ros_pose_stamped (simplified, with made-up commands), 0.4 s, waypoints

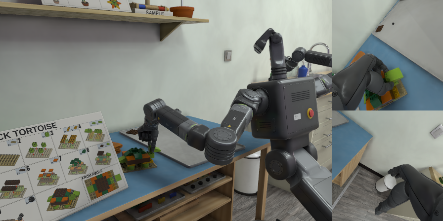R 320 -387 1003, 0 0 -100, 100 0 0, 96, tips 15 -12 123, 21 106 124, 4 106 125, -13 107 122, -28 104 102. L 317 528 815, 0 0 -100, -96 26 0, 14, tips 14 -27 124, 15 -67 125, 7 -45 62, -10 -43 56, -22 -42 51. Base. Camera -657 1149 1254, 79 -57 -23, -58 -81 0
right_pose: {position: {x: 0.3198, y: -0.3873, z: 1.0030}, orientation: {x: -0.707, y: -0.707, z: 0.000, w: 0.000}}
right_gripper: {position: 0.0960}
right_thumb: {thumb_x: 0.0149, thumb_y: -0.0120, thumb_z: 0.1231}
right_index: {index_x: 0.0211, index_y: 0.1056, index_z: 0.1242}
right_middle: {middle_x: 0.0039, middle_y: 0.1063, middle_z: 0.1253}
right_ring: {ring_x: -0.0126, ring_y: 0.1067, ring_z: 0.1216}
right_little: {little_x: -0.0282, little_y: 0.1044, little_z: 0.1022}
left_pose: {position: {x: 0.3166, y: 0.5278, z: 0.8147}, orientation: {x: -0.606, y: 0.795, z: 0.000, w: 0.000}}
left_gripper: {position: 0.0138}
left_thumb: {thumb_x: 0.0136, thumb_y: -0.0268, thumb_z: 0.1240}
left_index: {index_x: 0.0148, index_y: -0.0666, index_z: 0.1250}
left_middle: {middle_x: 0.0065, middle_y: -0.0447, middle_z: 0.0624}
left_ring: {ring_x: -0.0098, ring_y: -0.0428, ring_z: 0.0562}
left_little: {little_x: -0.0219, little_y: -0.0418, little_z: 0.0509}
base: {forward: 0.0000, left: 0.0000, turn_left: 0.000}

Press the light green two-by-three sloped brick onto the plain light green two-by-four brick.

right_pose: {position: {x: 0.3196, y: -0.3872, z: 1.0034}, orientation: {x: -0.707, y: -0.707, z: 0.000, w: 0.000}}
left_pose: {position: {x: 0.3159, y: 0.5272, z: 0.8170}, orientation: {x: -0.610, y: 0.793, z: 0.000, w: 0.000}}
left_gripper: {position: 0.0001}
left_thumb: {thumb_x: 0.0173, thumb_y: -0.0597, thumb_z: 0.1111}
left_index: {index_x: 0.0203, index_y: -0.0353, index_z: 0.1116}
left_middle: {middle_x: 0.0065, middle_y: -0.0449, middle_z: 0.0632}
left_ring: {ring_x: -0.0100, ring_y: -0.0426, ring_z: 0.0561}
left_little: {little_x: -0.0215, little_y: -0.0419, little_z: 0.0508}
base: {forward: 0.0001, left: 0.0001, turn_left: 0.000}
